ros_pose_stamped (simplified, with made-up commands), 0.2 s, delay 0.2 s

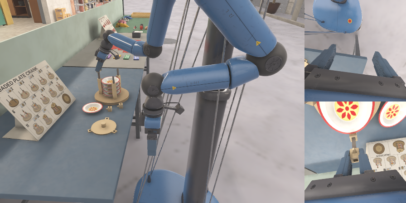R 497 -440 201, 40 -1 -92, 1 100 0, 22. L 115 216 190, 0 0 -100, 0 100 0, 94. Base. Camera 90 778 681, 4 -86 -50, -100 -6 1
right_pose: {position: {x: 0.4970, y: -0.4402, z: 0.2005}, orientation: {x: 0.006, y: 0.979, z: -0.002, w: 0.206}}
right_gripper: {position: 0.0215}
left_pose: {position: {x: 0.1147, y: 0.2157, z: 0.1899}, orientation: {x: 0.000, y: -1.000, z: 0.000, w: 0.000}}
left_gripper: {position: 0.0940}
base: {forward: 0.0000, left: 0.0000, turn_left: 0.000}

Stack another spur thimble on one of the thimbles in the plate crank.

right_pose: {position: {x: 0.4965, y: -0.4396, z: 0.1657}, orientation: {x: 0.006, y: 0.978, z: -0.002, w: 0.207}}
right_gripper: {position: 0.0155}
left_pose: {position: {x: 0.1145, y: 0.2157, z: 0.1900}, orientation: {x: 0.000, y: -1.000, z: 0.000, w: 0.000}}
base: {forward: -0.0001, left: -0.0002, turn_left: 0.000}
